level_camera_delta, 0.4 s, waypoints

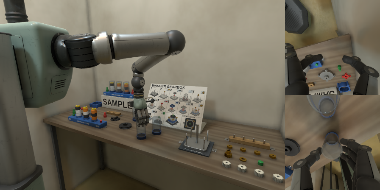R -25 370 906, 2 100 -3, 43 -4 -90, 50, tips 0 -36 145, 23 28 146, 0 32 147, -23 28 146. L -746 303 1222, 0 100 0, -61 0 79, 48, tips 0 34 129, 23 -101 131, 0 -32 131, -23 -100 131. Base. Camera 1291, -1 22 97, 100 3 0

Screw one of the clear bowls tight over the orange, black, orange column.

R495481504500498500482t500541483i500477493m500470490r500478494 L500500500500500500501t500500500i500498498m500500500r500497498 B500500500
